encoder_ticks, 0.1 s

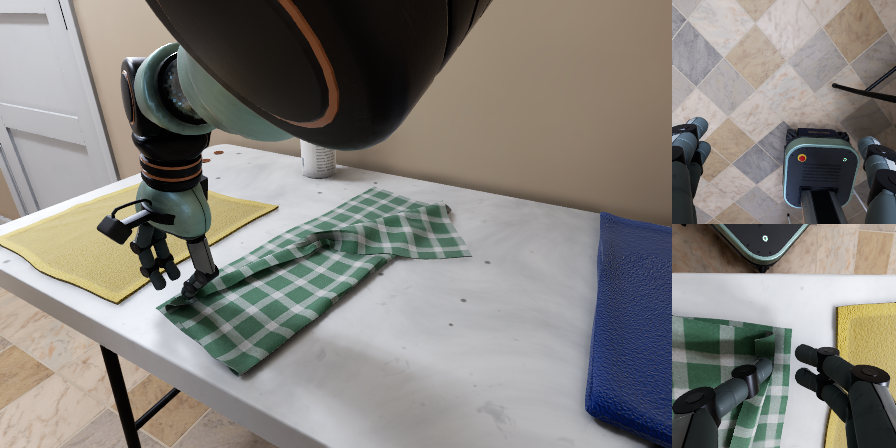R joints -35 45 118 42 -65 -28, 294 -340 771, 16 16 -97, 67 71 23, 20, tips 0 -19 145, 12 18 147, -12 17 147. L joints 24 0 76 0 -100 90, 544 237 808, 0 0 -100, 0 -100 0, 126, tips 0 75 145, 12 -74 147, -12 -74 147. Torso joints 749. Camera -177 -426 1078, 86 -22 -47, -25 -97 -2
1650,2558,3396,2525,1310,1724,20,0,-19,145,12,18,147,-12,17,147,2320,2047,2913,2046,911,3072,126,0,75,145,12,-74,147,-12,-74,147,749

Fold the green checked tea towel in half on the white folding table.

1665,2525,3390,2525,1315,1725,22,0,-21,145,12,18,147,-12,19,147,2320,2047,2914,2046,910,3072,126,0,75,145,12,-74,147,-12,-74,147,749
